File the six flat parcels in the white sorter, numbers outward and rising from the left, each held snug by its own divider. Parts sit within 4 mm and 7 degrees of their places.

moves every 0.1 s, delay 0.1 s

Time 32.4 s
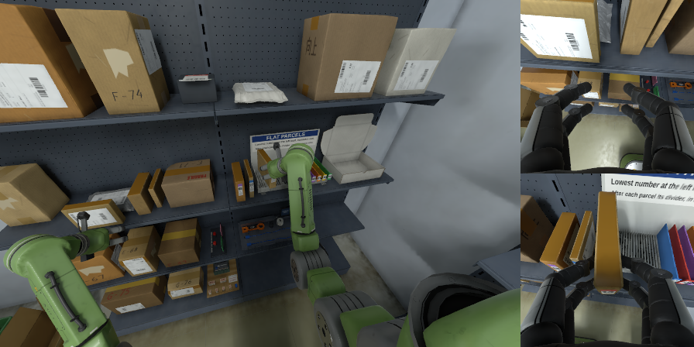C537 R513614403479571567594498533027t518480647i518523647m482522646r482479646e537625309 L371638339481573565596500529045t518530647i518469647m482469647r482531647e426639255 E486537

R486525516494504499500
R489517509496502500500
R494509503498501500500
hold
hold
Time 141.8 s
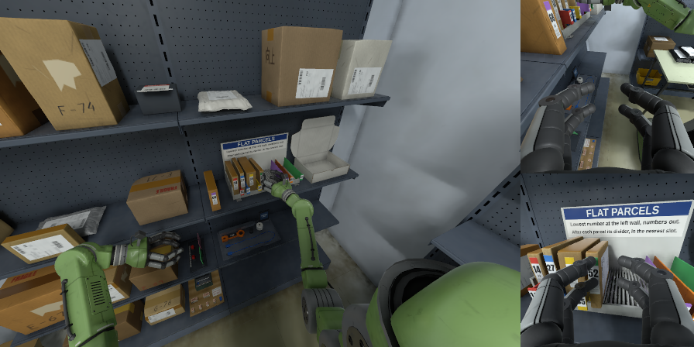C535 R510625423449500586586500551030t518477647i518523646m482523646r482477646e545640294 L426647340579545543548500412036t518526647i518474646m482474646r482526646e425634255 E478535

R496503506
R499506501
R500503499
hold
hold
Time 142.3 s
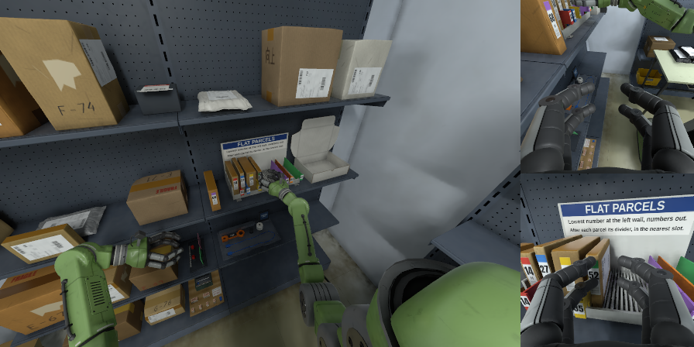C535 R509627425449500586586500551030t518477647i518523646m482523646r482477646e544640295 L427647340579545543548500412036t518526647i518474646m482474646r482526646e425634255 E478535

R504496491
R507493485t500503500i500498500m500497500r500502500
R510492487498500499500t500506500i500492500m500495500r500508500
R513493494495500497500i500490500r500509500
R518494500491501495500t500506500i500496500m500495500r500504500
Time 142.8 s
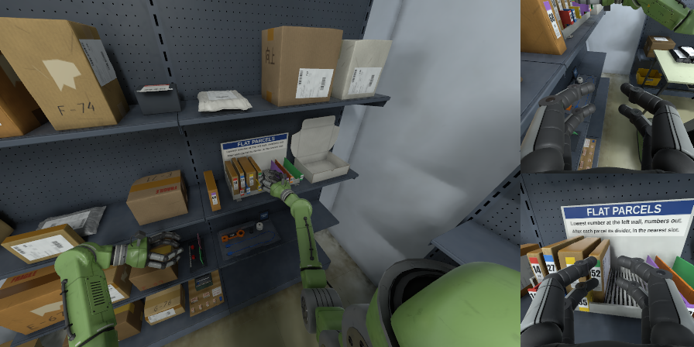C535 R512624421449503586586500551022t518481647i518519646m482519647r482482646e545640292 L427647340579544543548500412036t518526647i518474646m482474646r482526646e425634255 E478535

R521495505488502494500t500505500i500496500m500495500r500504500
R525495508486503493500t500502500i500499500m500498500r500500501
R528494508485503492500t500504498i500493498m500495498r500506498
R529494507484503491500t500501500i500498500m500498500r500501500
R528494507484503491500t500503499i500497499m500496499r500504499
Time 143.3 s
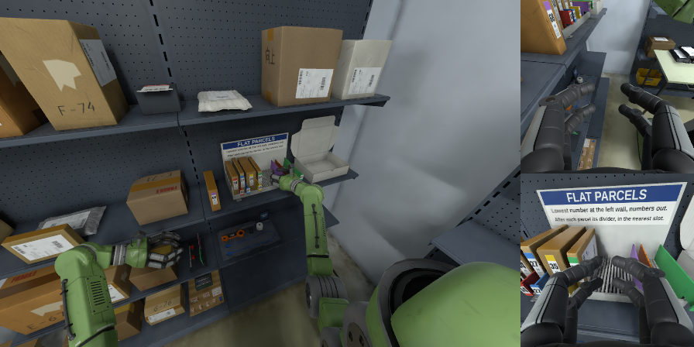C535 R525623425454529584588501547009t518487646i518512646m482514646r482488646e549631301 L426647340579545543548500412036t518526647i518474646m482474646r482526646e425634255 E478535

R528495507484503492500t500505498i500494497m500493497r500507497
R527496507483503492500t500499501i500501501m500500501r500499501
R527497507483503492500
R526498507483503492500t500497501m500504502
R526501508483503492500t500499500
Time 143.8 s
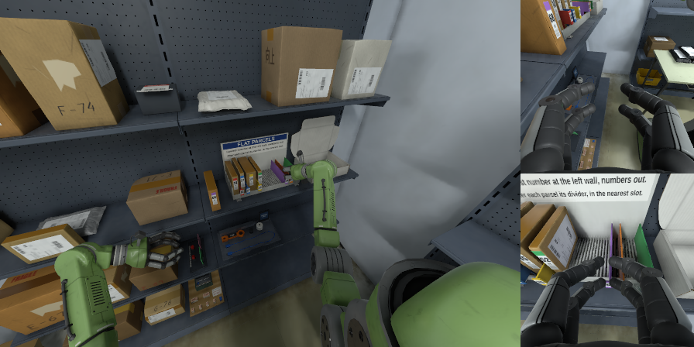C535 R541622429466562571591501542009t518487647i518512646m482512646r482488647e553616315 L426647340579545543548500412036t518526647i518474646m482474646r482526646e425634255 E478535

R527502510484503492500i500501500
R526506513484502492500
R524508515485502493500
R520509514487502494500
R515510512490502495500
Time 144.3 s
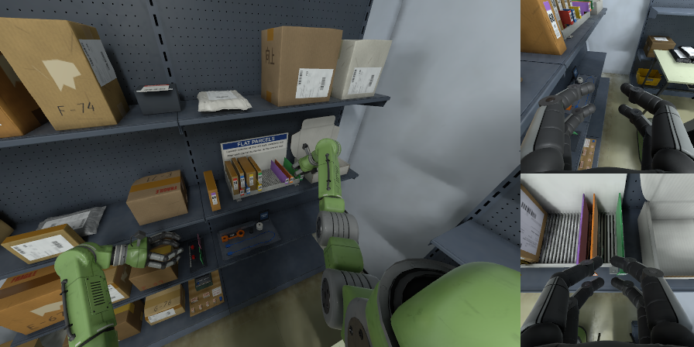C535 R554626436478582553592501538010t518487647i518513647m482513647r482487647e557595330 L426647340579545543548500412036t518526647i518474646m482474646r482526646e425635255 E478535

R508510507495501497500
R502509503498500499500
R499506500
hold
hold
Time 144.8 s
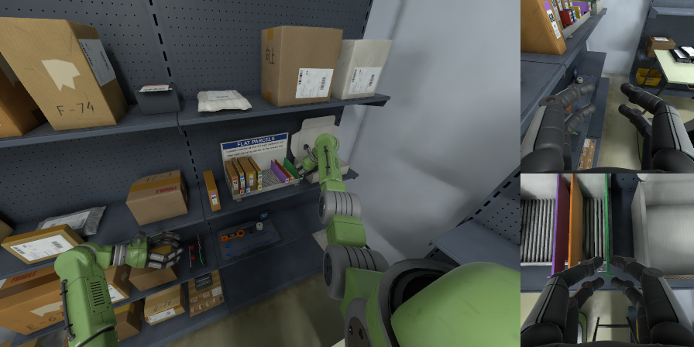C535 R557631439481587546593501538010t518487647i518513647m482513647r482487647e558589334 L427647340579545543548500412036t518526647i518474646m482474646r482526646e425635254 E478535

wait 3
R499499498
hold
hold
R499504498
R499509497
R499511497
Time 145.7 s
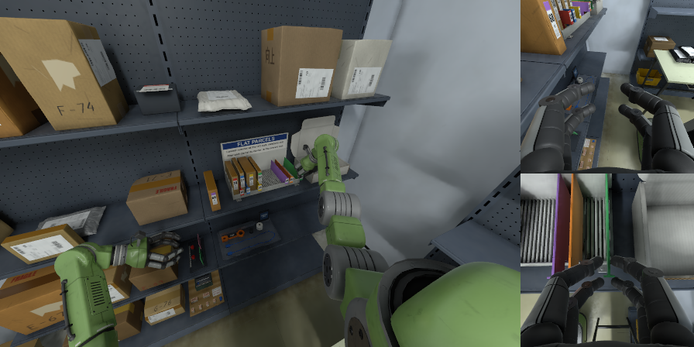C535 R557634439481587546593500538010t518487647i518513647m482513647r482487647e557591334 L427647340579545543548500412036t518526647i518474646m482474646r482526646e425634254 E478535

R500508498
R499507499
R498504501
hold
hold
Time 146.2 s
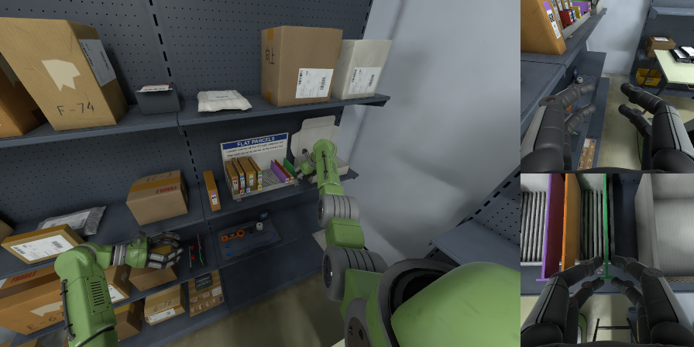C535 R557637440481587546593500538010t518487647i518513647m482513647r482487647e557591334 L426647340579545543548500412036t518526647i518474646m482474646r482526646e425635254 E478535

hold
Rt500505500i500495500r500501500
hold
Rt500505500i500495500
Rt500505500i500495500
Rt500505497i500492496m500492497r500509496
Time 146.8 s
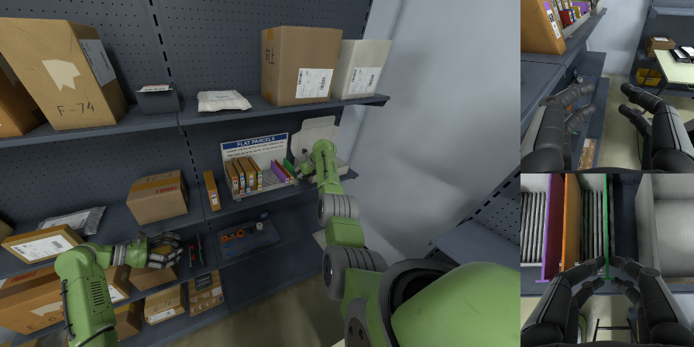C535 R557637440481587546593500538000t518492647i518509647m482512646r482489646e557591334 L426647340579545543548500412036t518526647i518474646m482474646r482526646e425635255 E478535

Rt500515492i500477487m500477489r500524488
Rt500519489i500471482m500473485r500527485
Ri500473484m500474486
Rt500518490
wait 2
R500491497
R501481496e500498499
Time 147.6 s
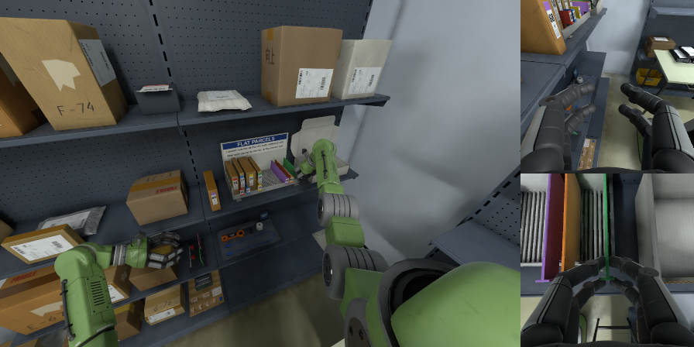C535 R557635439481587546593500538000t518493646i518507646m482511646r482490646e557591334 L426647340579545543548500412036t518526647i518474646m482474646r482526646e425634254 E478535

R501470494502500500500e500496499
R501462493502500500500t500519489i500472482m500472484r500528484e500492498
R501460494503500500500t500521487i500469479m500469481r500531481
R500468493502500500500t500523485i500466476m500466478r500534478
R494477493t500524485i500464475m500464477r500536477
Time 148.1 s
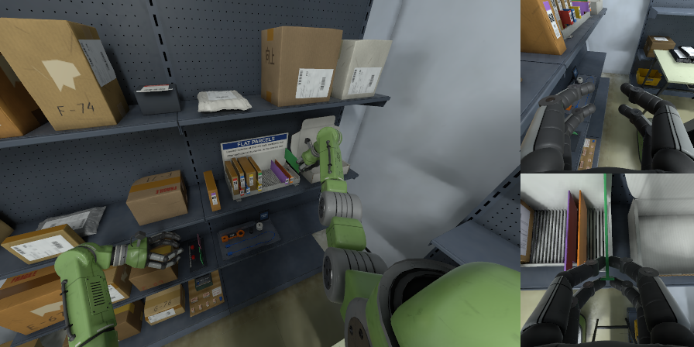C535 R557619437481585549593499538000t518494646i518507646m482511646r482490646e558588333 L427647340579545543548500412036t518526647i518474646m482474646r482526646e425635254 E478535

R487486492501500500500
R476493489t500524485
R467497485
R458499481
R453500480
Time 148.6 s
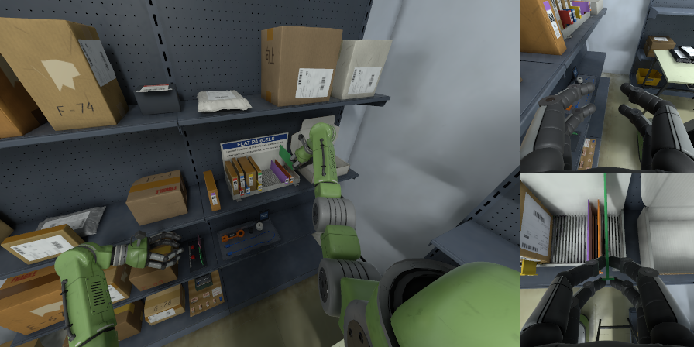C535 R543615431481585550593498537000t518494646i518507646m482511646r482490646e550593328 L426647340579545543548500412036t518526647i518474646m482474646r482526646e425634254 E478535

R455502481
R459506483
R462516484e481521490 Le499498502
R463523485
R465526486
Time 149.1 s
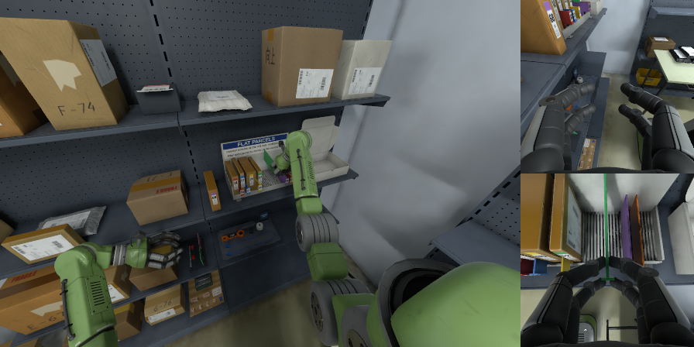C535 R521622423482585550593498537000t518494646i518507646m482511646r482490646e540603322 L427647340579545543548500412036t518526647i518474646m482474646r482526646e425634255 E478535

R467522487
R475516489t500519489i500471482m500470483r500529483
R483509492t500517491i500474484m500473485r500526485
R491504496
R498501498500500501500
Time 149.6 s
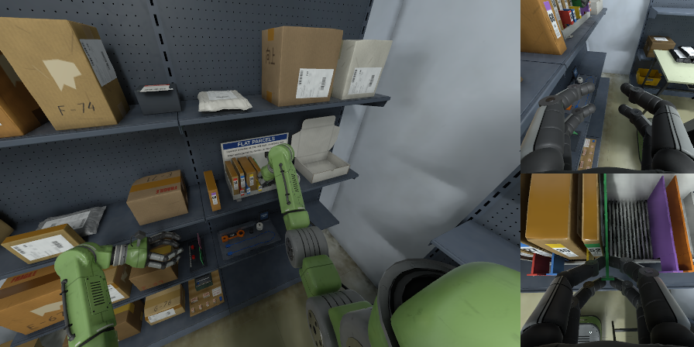C535 R509630418481585550593498537000t518493646i518507646m482511646r482490646e534609318 L427647340579544543548500412036t518526647i518474646m482474646r482526646e426634255 E478535

hold
hold
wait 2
R501499499
R502498499
hold
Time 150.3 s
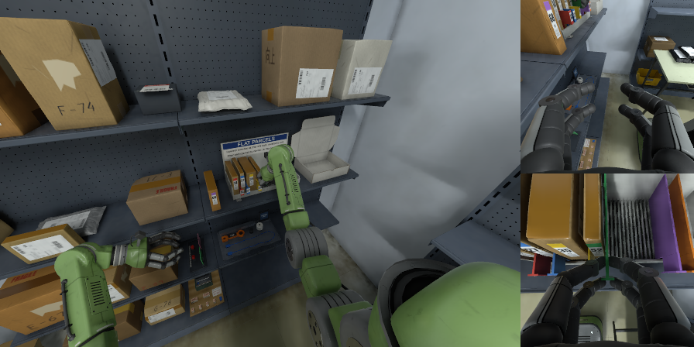C535 R510630418481585550593499537000t518493646i518507646m482511646r482490646e535609318 L427647340579545543548500412036t518526647i518474646m482474646r482526646e426634255 E478535

hold
hold
R499500499
R498502500
R497503501
R498503501501500501500
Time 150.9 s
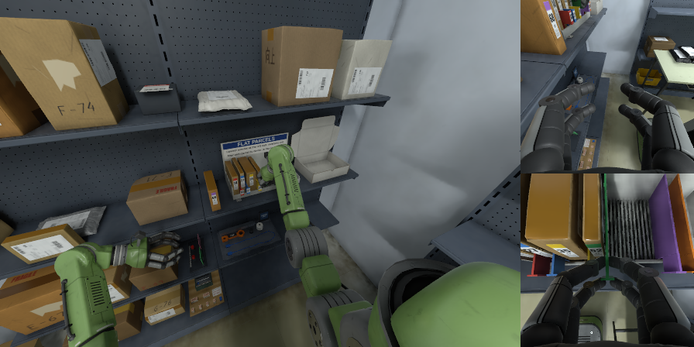C535 R509631419481585550593499537000t518493646i518507646m482511646r482490646e534609318 L427647340579545543548500412036t518526647i518474646m482474646r482526646e425634255 E478535

R499504500
R500505499t500518489i500472483m500471483r500528484
R500505499500500500500t500521487i500469480m500468480r500531481
R500505499499500500500t500517491i500474485m500473485r500526486
R500505499
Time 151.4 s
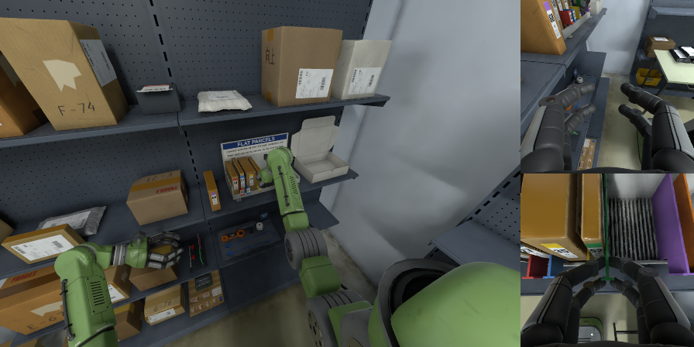C535 R509633419480584550593500537000t518494646i518507646m482511646r482490646e534610318 L427647340579545543548500412036t518526647i518474646m482474646r482526646e425634255 E478535

R500505499499500500500
R500505499499500499500t500518489i500472483m500471483r500528484
R500504500498500499500t500517491i500474485m500473485r500526486
R500504500498500499500
R501503500498500499500
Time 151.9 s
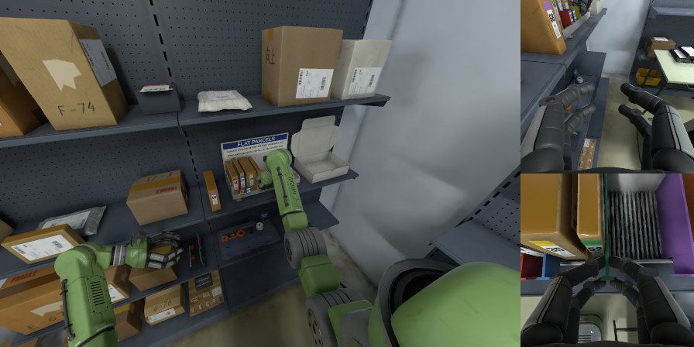C535 R508636420481586547593500537000t518493646i518507646m482511646r482490646e534609319 L427647340579545543548500412036t518526647i518474646m482474646r482526646e425634255 E478535

Rt500518490i500472483m500471483r500528484
Rt500517491i500474485m500473485r500526486
hold
hold
Rt500509496i500486494m500486494r500514494
Rt500500499i500499500m500499500r500501500
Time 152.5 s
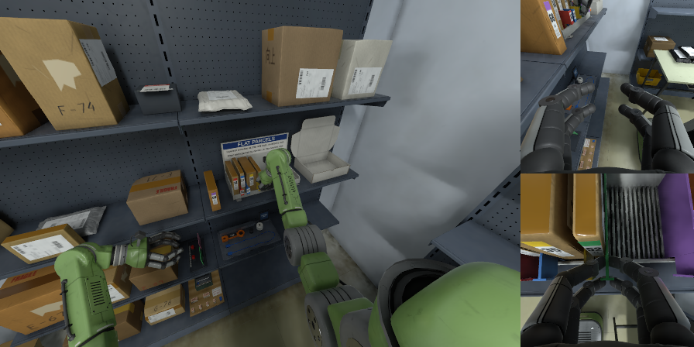C535 R509637420482587546593500538000t518493646i518507646m482511646r482490646e534609319 L427647340579545543548500412036t518526647i518474646m482474646r482526646e426634254 E478535

Rt500499500i500501500m500501500r500499500
Rt500499500i500501500m500502500r500498500
Rt500499500i500502499m500503500r500497500
Rt500498500i500502499m500504500r500496500
Rt500497499i500502499m500502500
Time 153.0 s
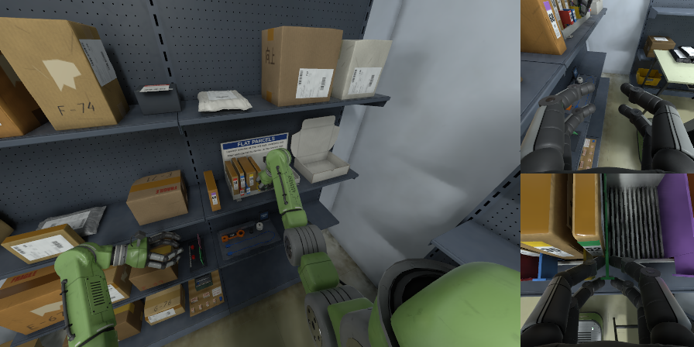C535 R509637420482587546593500537004t518490646i518510646m482514646r482487646e534609319 L427647340579545543548500412036t518526647i518474646m482474646r482526646e425634255 E478535

Rt500497500i500503500m500500501r500499500
Rt500497500m500499500
Ri500502501
hold
hold
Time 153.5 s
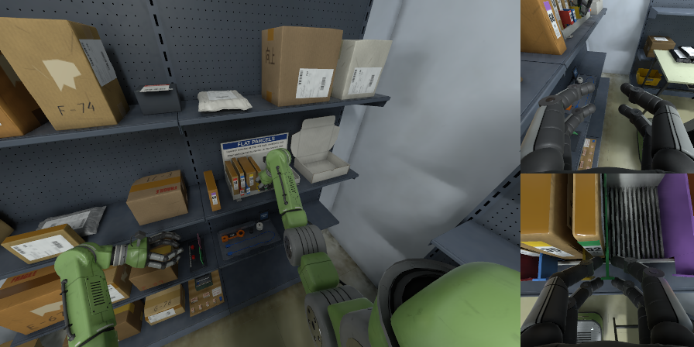C535 R509637420482587546593500537011t518486646i518514647m482514646r482486646e534609319 L427647340579545543548500412036t518526647i518474646m482474646r482526646e426634255 E478535

R501490495i500501500m500501500
R503482490
R505481485
R506484481t500496500i500503500m500503500r500496500
R500488479501500501500t500491500i500509500m500509500r500491500
